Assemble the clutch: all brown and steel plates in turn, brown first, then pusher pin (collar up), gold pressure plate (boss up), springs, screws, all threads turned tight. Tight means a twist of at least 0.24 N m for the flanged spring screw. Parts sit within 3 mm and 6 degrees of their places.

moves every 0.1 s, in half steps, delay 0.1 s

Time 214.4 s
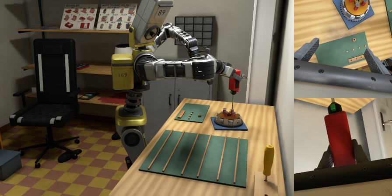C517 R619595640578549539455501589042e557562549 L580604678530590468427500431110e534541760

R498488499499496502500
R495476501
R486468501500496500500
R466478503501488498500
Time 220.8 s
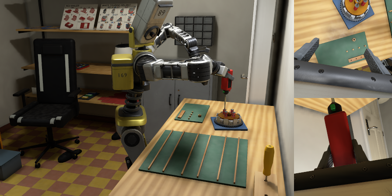C517 R609595641571549551441501581042e553563544 L580604678530590468427500431110e534541760

hold
hold
hold
hold
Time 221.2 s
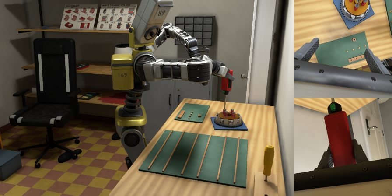C517 R609595641571549551441501581042e553563544 L580604678530590468427500431110e534541760

hold
hold
hold
hold
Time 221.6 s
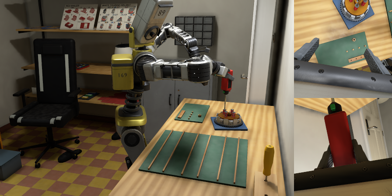C517 R609595641571549551441501581042e552563544 L580604678530590468427500431110e534541760

hold
hold
hold
hold
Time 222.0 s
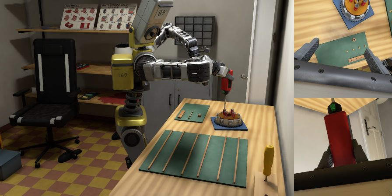C517 R609595641570549552440501580042e552563543 L580604678530590468427500431110e534541760

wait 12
R503510499502508501500
R504510498
R504510498502508501500
hold
hold
R501506498501502503500
R501500498502496501500
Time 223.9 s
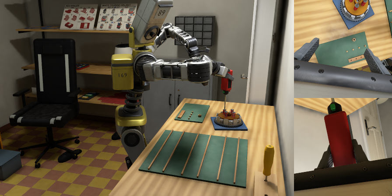C517 R609595642570549552440501580042e552563543 L580604678530590468427500431110e534541760

R499496497502496501500
R499490497
R499480495
R498472487
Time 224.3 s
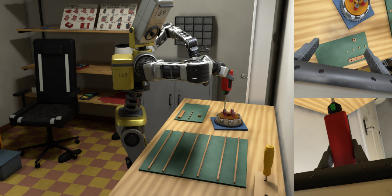C517 R609595641569549554438500579042e551564542 L581604678530590468427500431110e534541760

R496482468499504502500
R497494450500506500500e461500468
R496504454500506500500e465502473
R496508470
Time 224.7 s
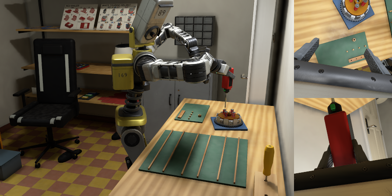C517 R608591635570549552440500580042e546562538 L581604678530590468427500431110e534541760

R498508487
hold
hold
R500498500
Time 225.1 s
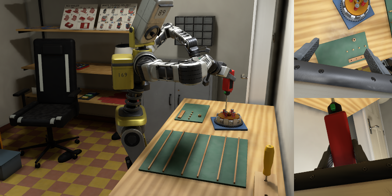C517 R608593631570550551441500581042e543563536 L580604678530590468427500431110e534541760

hold
R502500501
R503502502
R502506501
R500506500
R500504500
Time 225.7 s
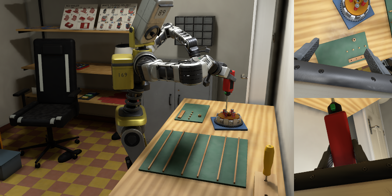C517 R608594631570550551441500581042e543563536 L580604678530590468427500431110e534541760

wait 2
R500504500
R502506501
R502508501
R503510502
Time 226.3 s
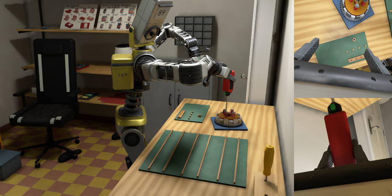C517 R608594631570550551441500581042e543563536 L580604678530590468427500431110e534541760

hold
hold
R503512499
hold
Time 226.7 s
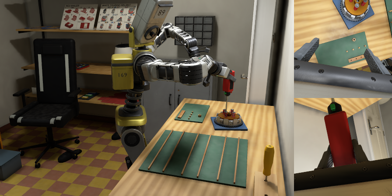C517 R608594631570550551441501581042e544563536 L580604678530590468427500431110e534541760

hold
hold
hold
hold
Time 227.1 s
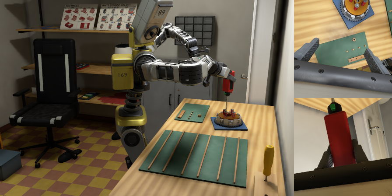C517 R608594631570550551441500581042e544564536 L580604678530590468427500431110e534541760

hold
hold
hold
hold
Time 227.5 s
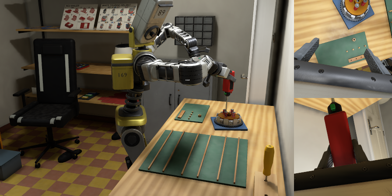C517 R608594631570550551441500581042e544564536 L580604678530590468427500431110e534541760

hold
hold
R503512502
hold
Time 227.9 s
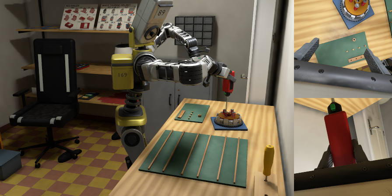C517 R608594631570550551441500581042e544564536 L580604678530590468427500431110e534541760

hold
hold
hold
hold
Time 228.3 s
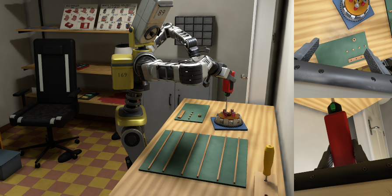C517 R608595631570549551441501581042e544564536 L580604678530590468427500431110e534541760

hold
hold
hold
hold
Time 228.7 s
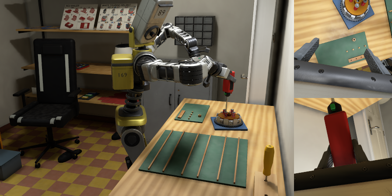C517 R608595631570550551441501581042e544564536 L580604678530590468427500431110e534541760

hold
hold
hold
hold
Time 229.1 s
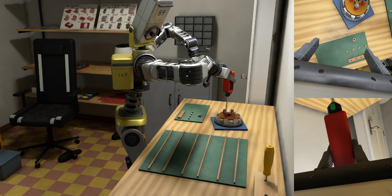C517 R609595631570550551441500581042e544564536 L580604678530590468427500431110e534541760

hold
hold
hold
hold
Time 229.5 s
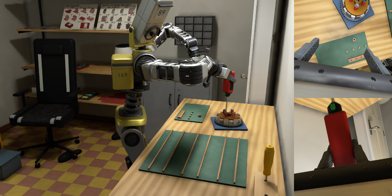C517 R609595631570550551441500581042e544564536 L580604678530590468427500431110e534541760

hold
hold
hold
hold
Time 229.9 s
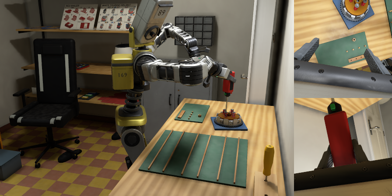C517 R609595631570550551441500581042e544564536 L580604678530590468427500431110e534541760

hold
hold
hold
hold
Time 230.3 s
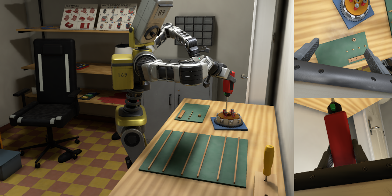C517 R609595631570550551441500581042e544564536 L580604678530590468427500431110e534541760

hold
hold
hold
hold
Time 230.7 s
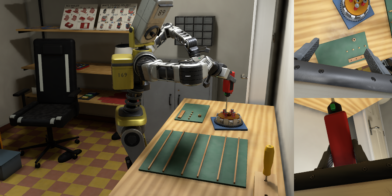C517 R609595631570550551441500581042e544564536 L580604678530590468427500431110e534541760

hold
hold
R501506498
hold
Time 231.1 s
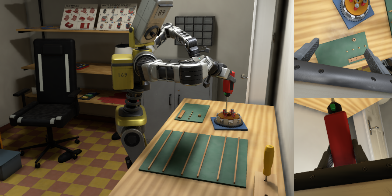C517 R609595631570550551441500580042e544564536 L580604678530590468427500431110e534541760

hold
hold
hold
hold
